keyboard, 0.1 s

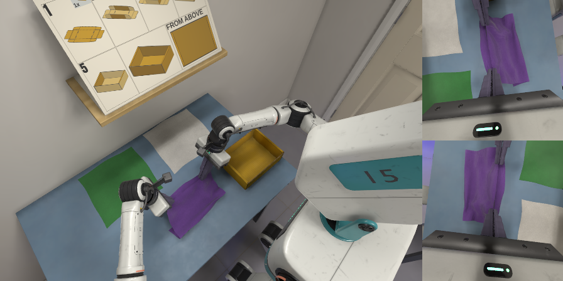R -12 906 422, -25 94 -23, -65 1 76, 2. L -130 903 318, 26 94 23, 65 0 -76, 2. Base. Camera 969, 2 84 54, 100 -2 0

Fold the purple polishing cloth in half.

R> a1 r10 w1 x1 L> a1 r10 w1 x2
